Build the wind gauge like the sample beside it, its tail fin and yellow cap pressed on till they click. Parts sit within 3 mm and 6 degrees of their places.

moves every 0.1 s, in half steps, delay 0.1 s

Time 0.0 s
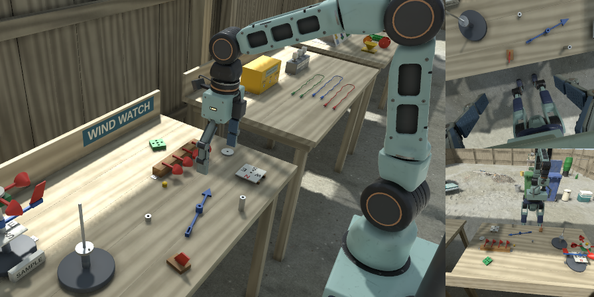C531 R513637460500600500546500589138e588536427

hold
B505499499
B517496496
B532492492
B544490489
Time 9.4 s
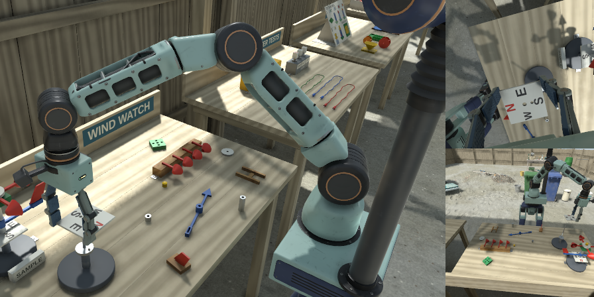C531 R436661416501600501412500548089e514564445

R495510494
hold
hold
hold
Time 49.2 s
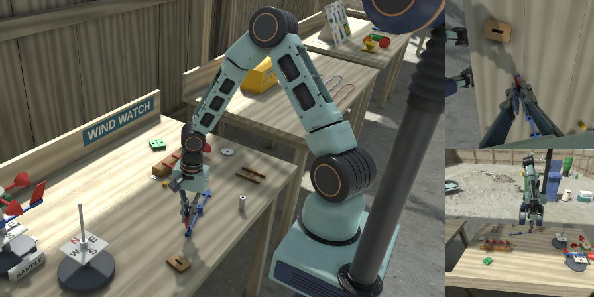C531 R497711490500600500403500525004e538563487

R503506500
R504512502
R503516500
R500516500
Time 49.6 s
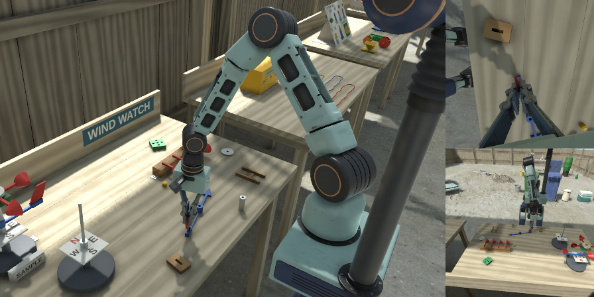C531 R497712490500600500403499525004e538563488

R500514500
R500512500
hold
R500502500
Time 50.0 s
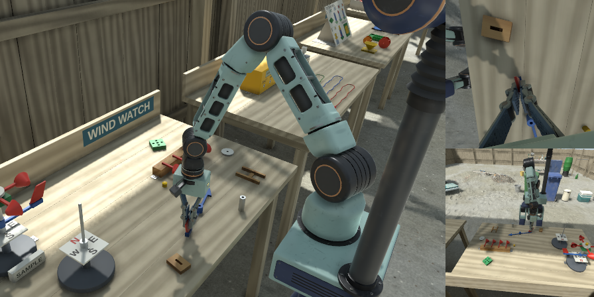C531 R497715490500600500403499525004e536566488

hold
hold
R500506500
R500512500
R500516500
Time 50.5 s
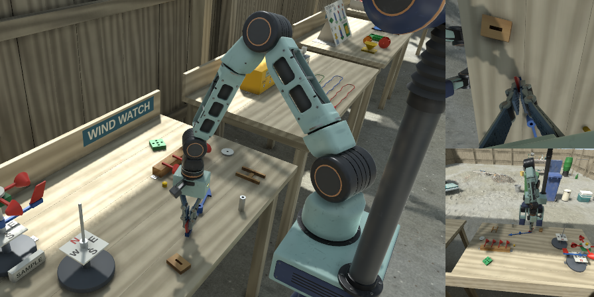C531 R497716490500600500403499525004e535566488

R500522500
R500526500
R500532500
hold
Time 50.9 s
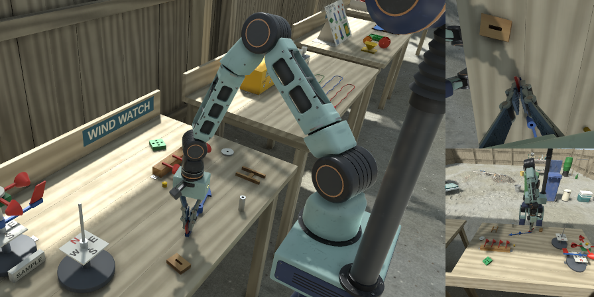C531 R497716490499600501403499525004e534567488

hold
R500520500
R500510500
R500496500
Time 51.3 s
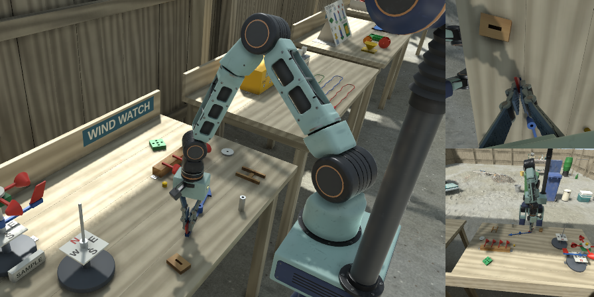C531 R497717490499600501403499525004e534567488

R500482500
R500476500
R500480500
R500490500
